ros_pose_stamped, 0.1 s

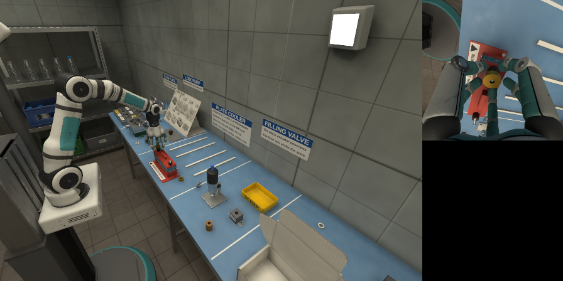R 497 267 116, 0 1 -100, 89 -46 0, 42, tips 0 -29 146, 27 -9 146, 17 24 146, -17 24 146, -27 -9 146. Base. Camera 323 -829 786, 38 77 -51, 90 -44 0
pose: {position: {x: 0.4973, y: 0.2675, z: 0.1165}, orientation: {x: -0.855, y: -0.518, z: -0.003, w: 0.002}}
gripper: {position: 0.0421}
thumb: {thumb_x: 0.0000, thumb_y: -0.0290, thumb_z: 0.1463}
index: {index_x: 0.0272, index_y: -0.0088, index_z: 0.1464}
middle: {middle_x: 0.0167, middle_y: 0.0235, middle_z: 0.1465}
ring: {ring_x: -0.0171, ring_y: 0.0238, ring_z: 0.1461}
little: {little_x: -0.0273, little_y: -0.0087, little_z: 0.1465}
base: {forward: 0.0000, left: 0.0000, turn_left: 0.000}

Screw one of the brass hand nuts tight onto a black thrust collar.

pose: {position: {x: 0.4972, y: 0.2673, z: 0.1176}, orientation: {x: -0.714, y: -0.700, z: -0.001, w: -0.002}}
gripper: {position: 0.0353}
thumb: {thumb_x: 0.0000, thumb_y: -0.0280, thumb_z: 0.1463}
index: {index_x: 0.0262, index_y: -0.0088, index_z: 0.1464}
middle: {middle_x: 0.0167, middle_y: 0.0225, middle_z: 0.1465}
ring: {ring_x: -0.0171, ring_y: 0.0228, ring_z: 0.1461}
little: {little_x: -0.0263, little_y: -0.0087, little_z: 0.1465}
base: {forward: 0.0002, left: 0.0000, turn_left: 0.000}
